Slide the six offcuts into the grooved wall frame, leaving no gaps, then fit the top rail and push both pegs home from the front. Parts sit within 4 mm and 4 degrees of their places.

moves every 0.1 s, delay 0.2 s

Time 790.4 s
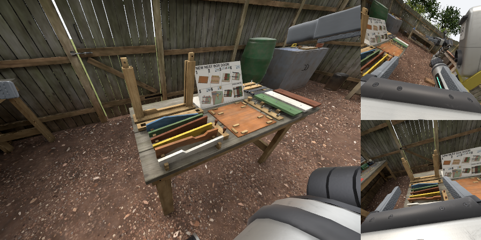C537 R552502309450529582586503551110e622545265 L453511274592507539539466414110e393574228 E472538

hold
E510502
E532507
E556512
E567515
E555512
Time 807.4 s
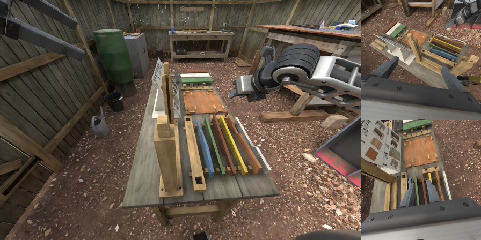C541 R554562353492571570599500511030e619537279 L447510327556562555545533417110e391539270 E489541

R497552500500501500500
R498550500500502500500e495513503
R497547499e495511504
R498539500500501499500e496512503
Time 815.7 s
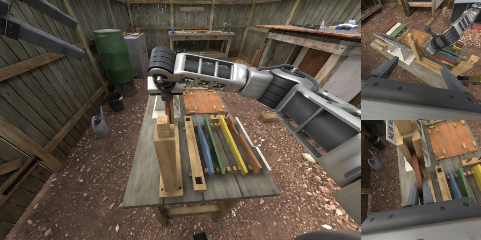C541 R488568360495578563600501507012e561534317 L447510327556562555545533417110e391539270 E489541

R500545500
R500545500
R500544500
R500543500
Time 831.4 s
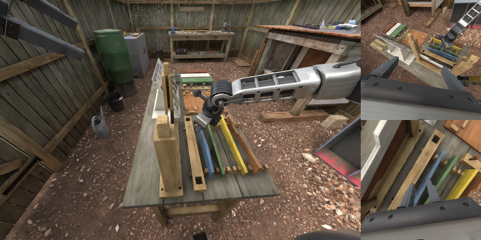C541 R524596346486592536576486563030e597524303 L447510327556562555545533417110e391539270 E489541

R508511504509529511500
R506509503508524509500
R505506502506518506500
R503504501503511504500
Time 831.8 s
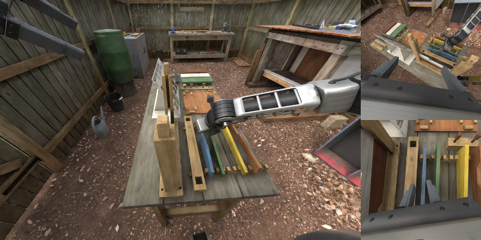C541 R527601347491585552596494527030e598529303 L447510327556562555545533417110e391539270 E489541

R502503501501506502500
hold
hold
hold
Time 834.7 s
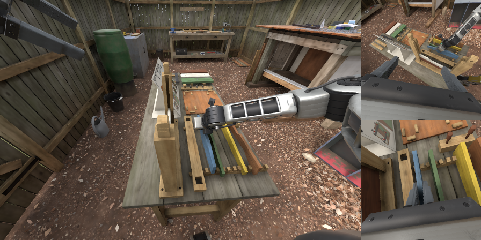C541 R528602358496581559600500507012e594530306 L447510327556562555545533417110e391539270 E489541

R487447499501500500500
R484446499e492475501
R483446499502500500500e489473501
R483447499502500500500e487474501
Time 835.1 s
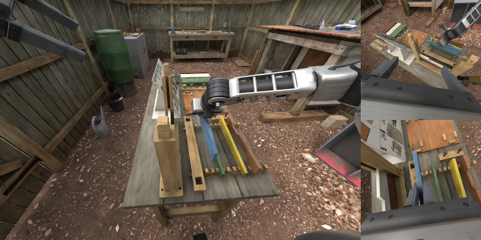C541 R524582358496581559600500507012e594523305 L447511327556562555545533417110e391539270 E489541

R482447499502500500500e486475501
R482447499e485476500
R482447498502500500500e484476499
R482448498e483475498
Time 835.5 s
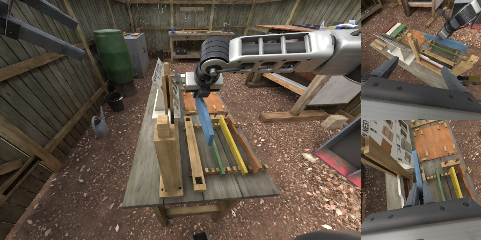C541 R517558357496579561600500507012e589512306 L447510327556562555545533417110e391539270 E489541

R481450499502500500500
R478458499
R475468498
R472481498501500500500
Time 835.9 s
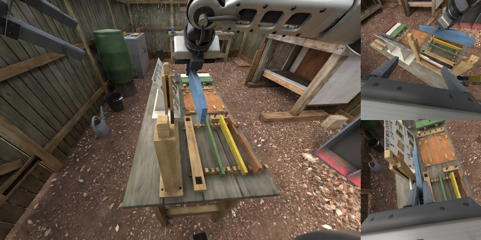C541 R509536357496577563600500507012e581501305 L447510327556562555545533417110e391539271 E489541

R469491498
R471498498
R475501498
R482501499
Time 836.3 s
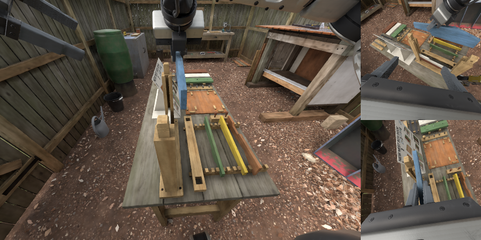C541 R497527356496577564600499507012e569496306 L447510327556562555545533417110e391539270 E489541

R489500499
R495500499
hold
hold
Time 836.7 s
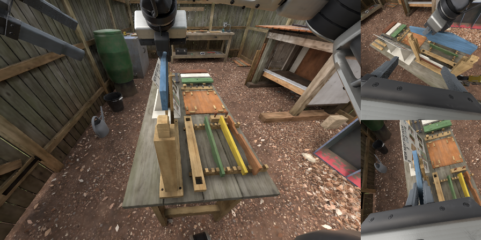C541 R489527355496577564600499507012e561495307 L447510327556562555545533417110e391539270 E489541

R500504500
R500509501500500501500
R500517501
R499523501499500501500
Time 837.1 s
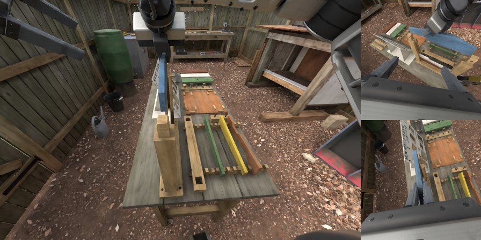C541 R488528355496577564600500507012e561496307 L447510327556562555545533417110e391539270 E489541

R499522501
R499518501500500501500
R500513500
R500510499
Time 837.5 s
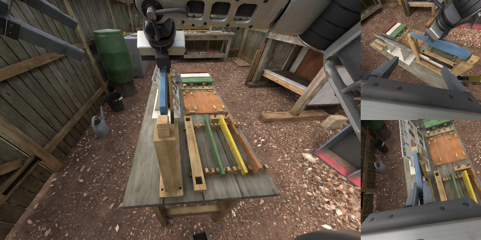C541 R488537356495577564600501507012e562499309 L447510327556562555545533417110e391539270 E489541

R500508499
R500508499
R500508498
R500508498
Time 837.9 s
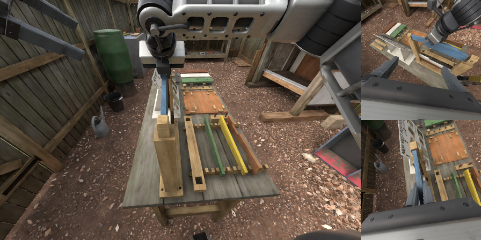C541 R488541356494576564600502507012e562501310 L447510327556562555545533417110e391539270 E489541

R500509499
R500511500e500500500
R500518500e500504502
R500525500
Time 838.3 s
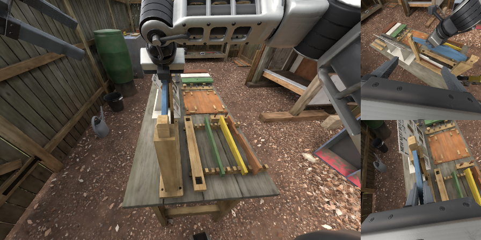C541 R488545355494577564600502507012e563503311 L447510327556562555545533417110e391539270 E489541

R500534500
R500540501
R500543500
R500544500
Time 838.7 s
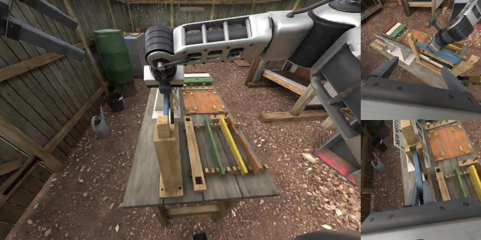C541 R488557355494576564600502507012e562507312 L447510327556562555545533417110e391539270 E489541

R500544499
R500542499e495518504
R500536499
R500528500
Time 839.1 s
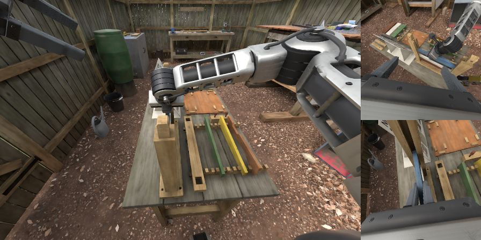C541 R488578355494576564600502507012e561518315 L447510327556562555545533417110e391539270 E489541

R500518500
R500509500
R500504500
hold
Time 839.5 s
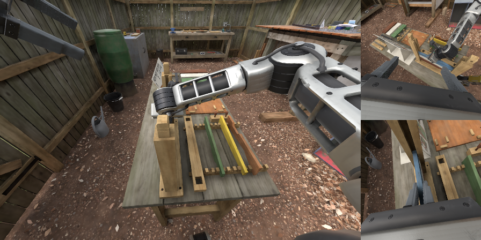C541 R488587355494576564600502507012e560522316 L447510327556562555545533417110e391539270 E489541

hold
R500500500500500500518
hold
hold
hold
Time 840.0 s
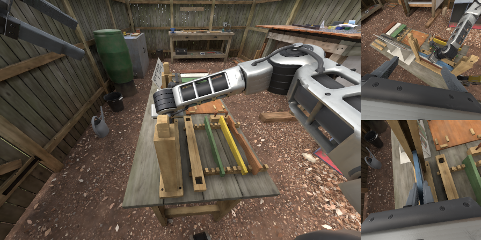C541 R488587355494577564600502507023e559523316 L447510327556562555545533417110e391539271 E489541

R501496500
R501489500
R501477500
R503466500
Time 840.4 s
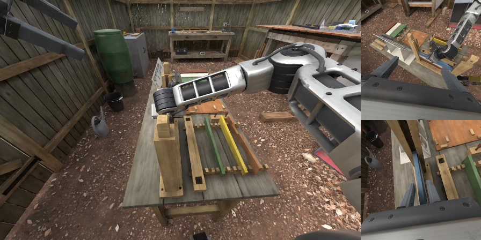C541 R488586355494577564600502507030e560522316 L447510327556562555545533417110e391539270 E489541

R512464501
R526474502e526484493
R539487503e537488490
R546497503e544497488
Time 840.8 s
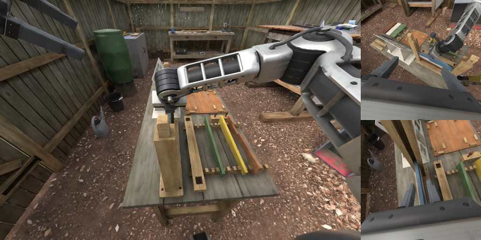C541 R492573356494576564600502507030e564516315 L447510327556562555545533417110e391539271 E489541

R549505501499500500500e547505486
R549511500e545508484
R549516498499500499500
R547520496498500499500
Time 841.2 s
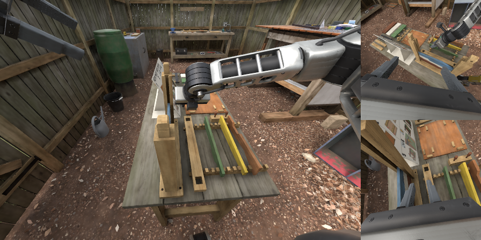C541 R512572356494577564600502507030e582515310 L447510327556562555545533417110e391539270 E489541

R547524495
R546525495498500499500
R546525495e532511473
R546525495498500500500
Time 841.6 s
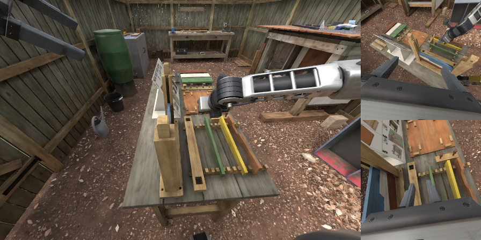C541 R532582355495578562600501507030e600520301 L447510327556562555545533417110e391539270 E489541

R546524495498500500500
R546524495
R545525495498501499500
R544523496
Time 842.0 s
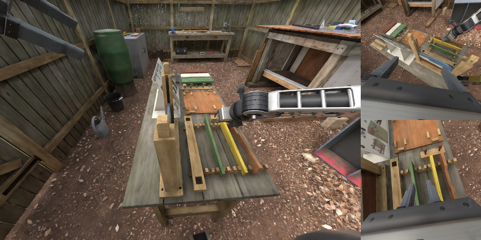C541 R552592352495580560600501507030e613526288 L447510327556562555545533417110e391539271 E489541

R539521496499500499500
R532517496499500500500
R523512497499500500500
R515508499
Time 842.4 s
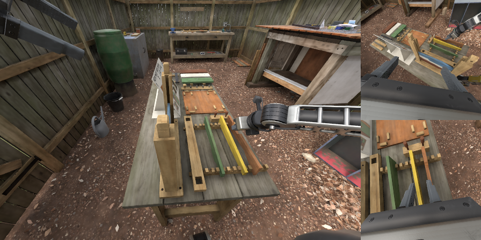C541 R569601350496581558600500507030e622531275 L447510327556562555545533417110e391539271 E489541

R508504499
R503501500
hold
hold
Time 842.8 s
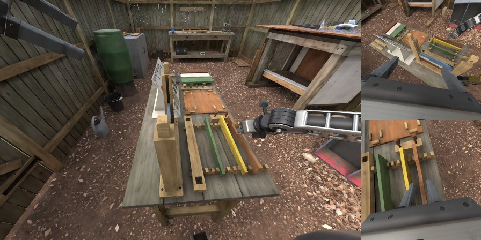C541 R575604350496581558600500507030e624532270 L447510327556562555545533417110e391539271 E489541

hold
R500503502
R499506504
R499511507
R498515510
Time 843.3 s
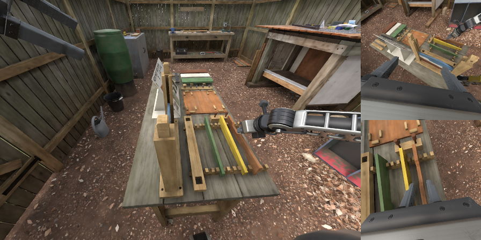C541 R575605350496581558600500507030e624532271 L447510327556562555545533417110e391539271 E489541

R498519513
R498520514
R499519513
R499516511
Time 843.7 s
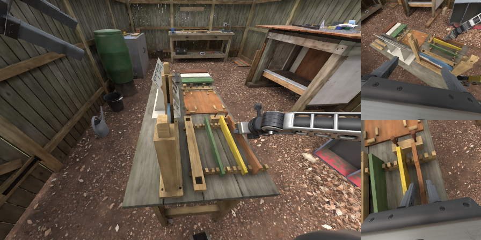C541 R574612355496581558600500507030e621533276 L447510327556562555545533417110e391539271 E489541

R499512508
R499507505
R500503503
R500501501
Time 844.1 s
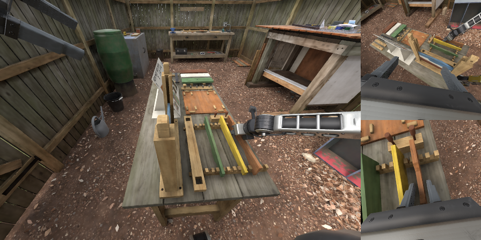C541 R574618359496582558600500507030e618535283 L447510327556562555545533417110e391539270 E489541

hold
R500500500500500500470
hold
hold
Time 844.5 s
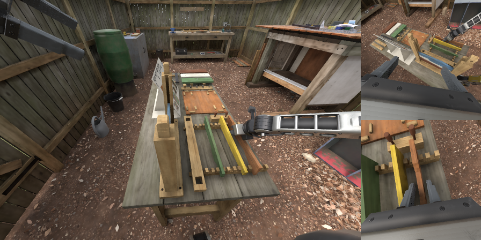C541 R574619360496581558600500507028e617535283 L447510327556562555545533417110e391539271 E489541

hold
R500498500
R500492500
R500483500
R499468500
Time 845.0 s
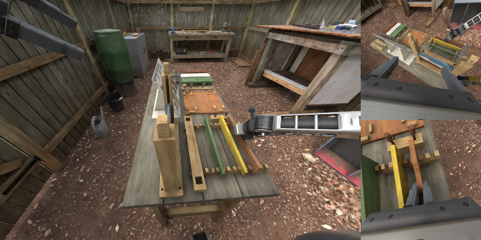C541 R574618360496581558600500507012e617535283 L447510327556562555545533417110e391539270 E489541

R498456500
R492451499
R485452499e501487496
R476455499
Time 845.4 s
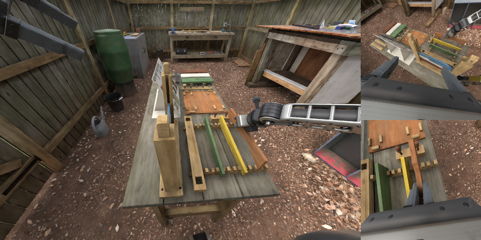C541 R573603360496581558600500507012e620532279 L447510327556562555545533417110e391539271 E489541

R468457498
R463460497
R461461497
R460461498
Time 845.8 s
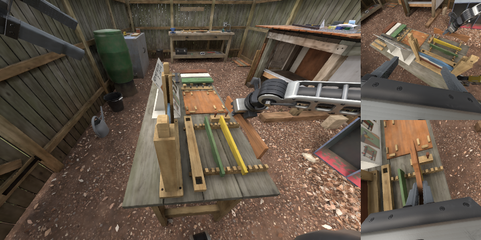C541 R562584359496581558600500507012e619527280 L447510327556562555545533417110e391539271 E489541

R460461498
R461461497e477476521
R461461497e474474520
R460461498e471474519
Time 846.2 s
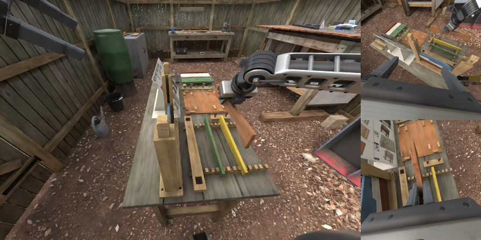C541 R545567358496581558600500507012e611520290 L447510327556562555545533417110e391539270 E489541

R460461498
R460460497
R461461497501499500500
R461462497
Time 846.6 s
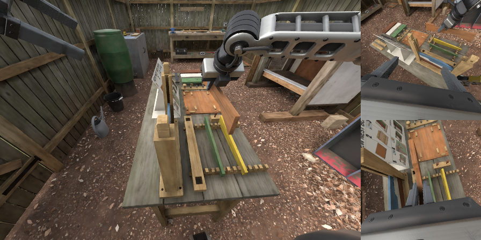C541 R528551357496581558600500507012e599509298 L447510327556562555545533417110e391539270 E489541

R461464498
R461470497
R461477497e463482505
R463486497e464486504
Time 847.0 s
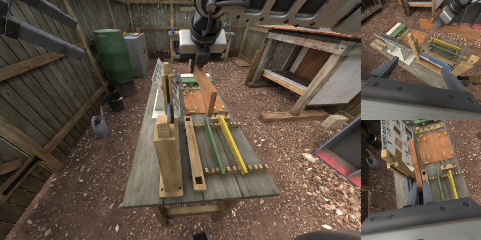C541 R509533355496581558600500507012e580498304 L447510327556562555545533417110e391539271 E489541

R465494498e467491504
R469499498
R474501498
R482501499
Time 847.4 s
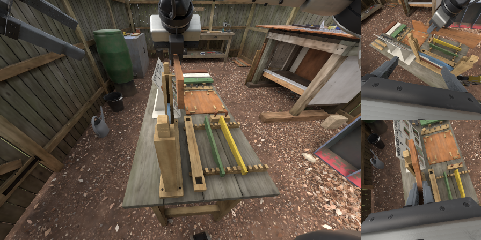C541 R495530354496581558600500507012e569494305 L447510327556562555545533417110e391539270 E489541

R490501499
R496501500
R499500500
hold
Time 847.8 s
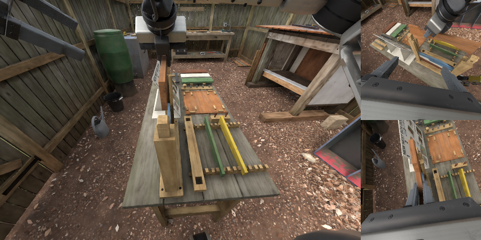C541 R489530354496581559600500507012e561493306 L447510327556562555545533417110e391539270 E489541

hold
R500505500
R500510500501501500500
R499518501502501501500
R499522501
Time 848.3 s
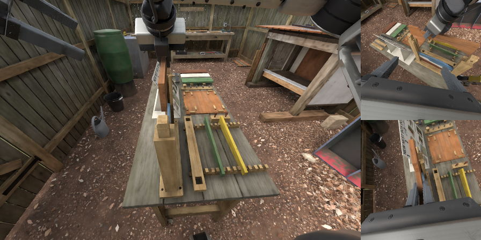C541 R488532354496581559600500507012e561493306 L447510327556562555545533417110e391539270 E489541

R500520501501500500500
R500514500
R500509499
R500507499
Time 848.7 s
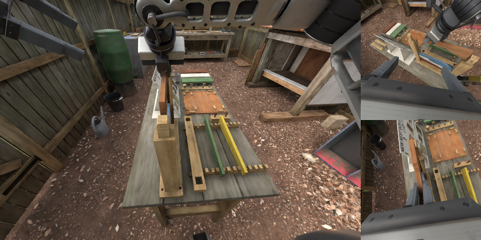C541 R488540354496579561600500507012e561496308 L447510327556562555545533417110e391539270 E489541

R500505499
R500505499
R500505499
R500506499
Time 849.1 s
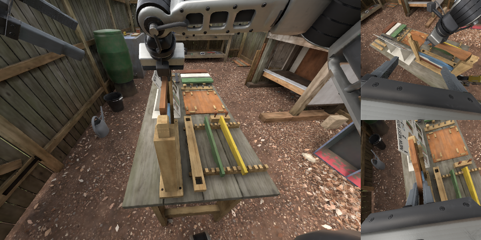C541 R488543354496579561600500507012e562498308 L447510327556562555545533417110e391539270 E489541

R500509500499500500500
R500513500
R500519501499500500500
R500526500498500500500
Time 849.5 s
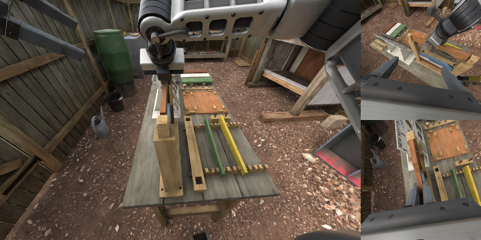C541 R488546354496580560600501507012e562499309 L447510327556562555545533417110e391539270 E489541

R500534500
R500540500e498515506
R500543500e497516506
R500543500e496519507
